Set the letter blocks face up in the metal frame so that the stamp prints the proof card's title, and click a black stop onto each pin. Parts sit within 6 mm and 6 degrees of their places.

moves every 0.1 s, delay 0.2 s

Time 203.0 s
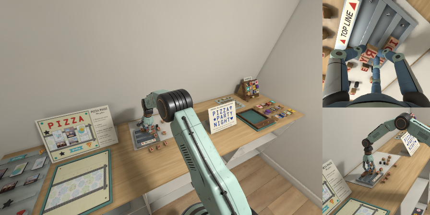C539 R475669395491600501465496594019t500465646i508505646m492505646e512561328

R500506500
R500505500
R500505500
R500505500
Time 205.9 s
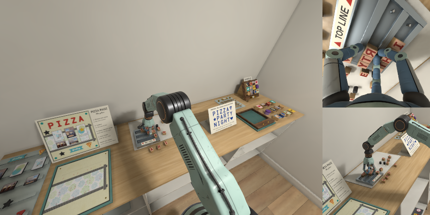C539 R475675395491600501465496594028t500458646i511507645m491506646e511564329

R506489499501492499500
R512493499501484499500
R518496499502474498500
R524497499502466497500i501500500
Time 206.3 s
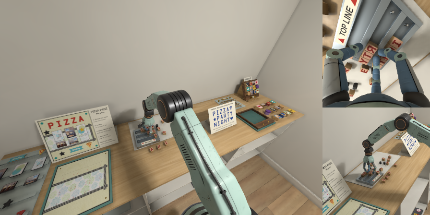C539 R477671395492600501457495590030t500457646i511507646m489506647e513561328

R528498499502461497500
R530500499502459497500
R531500499501457497500
R529501498501459497500
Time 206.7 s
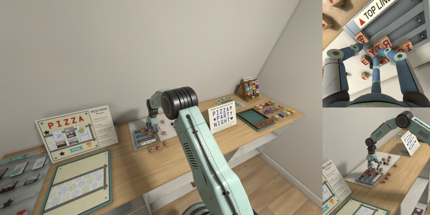C539 R488670394495600501418495557031t500457646i512507646m489506647e518557328

R527505498501462497500
R521508499500469497500
R515506500500478498500
R510504500500485499500
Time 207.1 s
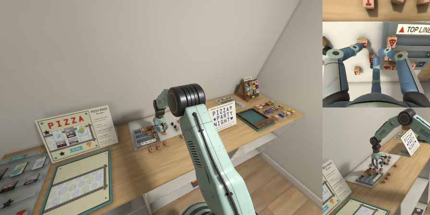C539 R500671393499600500400499502031t500457646i512507646m489506647e522556328

R505501499
hold
hold
hold
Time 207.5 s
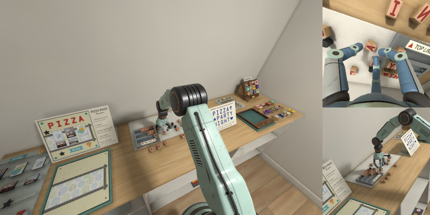C539 R504673393500600500401500484031t500457646i512507646m489506647e523555329

hold
R500504500500499500500
R500508501
R500511501
R500512500
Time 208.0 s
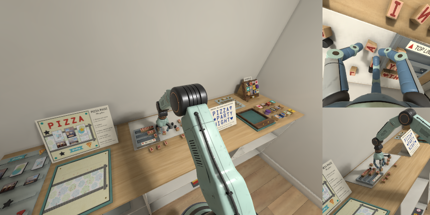C539 R504674393500600500401500483031t500457646i512507646m489506647e523557329

R500510500
R500507500
hold
hold
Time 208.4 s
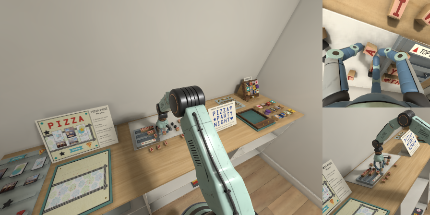C539 R504679393500600500401500483031t500457646i512507646m489506647e523559331

hold
Rt500509500i496498500m503499500
hold
Ri497498500
Rt500504500m501499500
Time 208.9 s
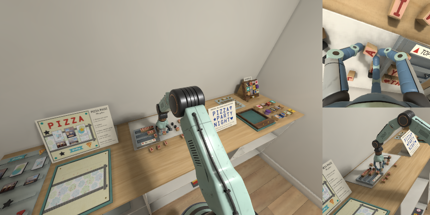C539 R504679393500600500401500483026t500462647i511506646m490506647e523559331

Rt500505500i498498500m502498500
Rt500507499i498497500m502497499
Rt500508499m503496499
Rt500509498i497496499m503495498
Rt500509497i498495498m503494497
Rt500509496i498494496m502494496
hold
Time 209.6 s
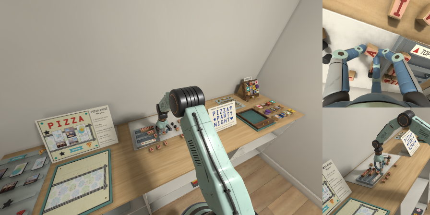C539 R504679393500600500401500483020t500466647i508506648m492506647e523559331

hold
R500494500
R500487500
R500481500
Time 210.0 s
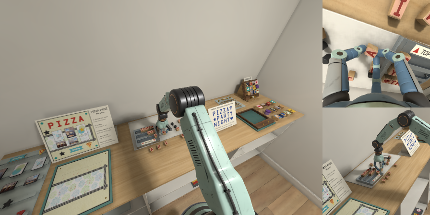C539 R504679393500600500401500483020t500466646i508505646m492505646e523558330

R499478500499501500500
R494481500499507500500
R487486499500515500500
R478492499500525500500
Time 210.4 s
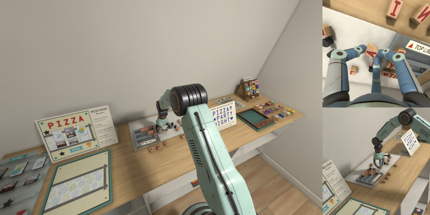C539 R503670393500600500401500485020t500466646i508505646m492505646e523554328

R471495499500532500500
R466498500499538500500
R464500499499541500500
R463501499500543500500
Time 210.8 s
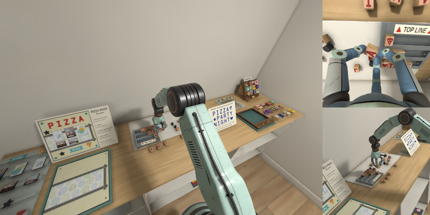C539 R493667393500600500403500525020t500466646i508505646m492505646e518556327

R463500499500543500500
R467501499500538500500
R472503499500532500500
R479502499500525500500
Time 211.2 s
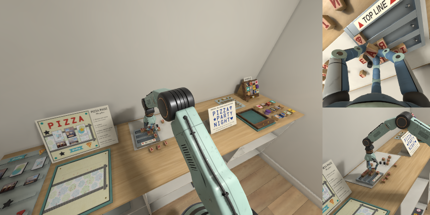C539 R478667393500600499436501577020t500466646i508505646m492505646e510561327

R486501500500516501500
R493500500500508501500
hold
hold
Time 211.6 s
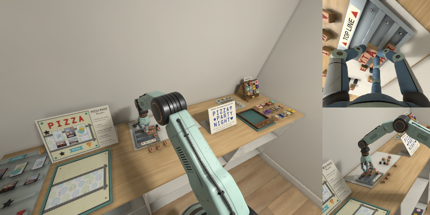C539 R469668393500600499463501593020t500466646i508505646m492505646e507564327

hold
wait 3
R501501501
R501503501500501500500
R501505501
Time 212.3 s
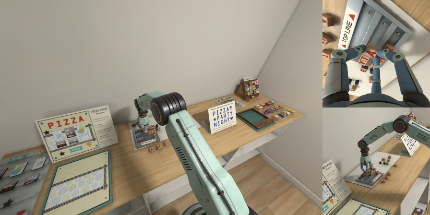C539 R469668393500600499464501593020t500466646i508505646m492505646e507564327

R501505501
R501505500
R500505500
R500505500
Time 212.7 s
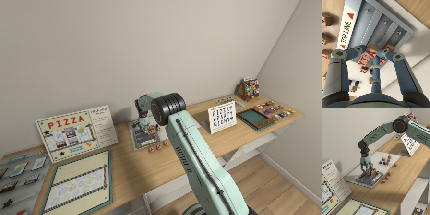C539 R470670393500600499465501594020t500466646i508505646m492505646e507565327

R500505500
R500505500
R500505500
R500504500
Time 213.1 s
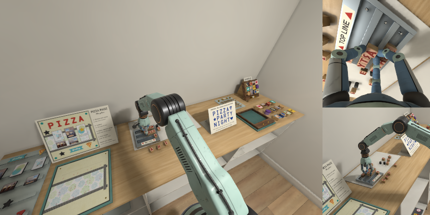C539 R470672393500600499465501594020t500466646i508505646m492505646e506566328

R500504500
R500505500
R501505500
R502504501
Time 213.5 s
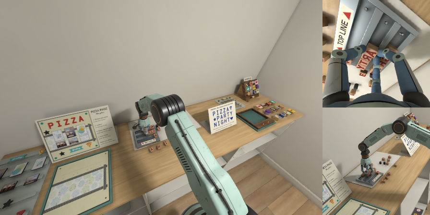C539 R470674393500600499465501594020t500466646i508505646m492505646e506567329

hold
R500501500
R500501500
hold
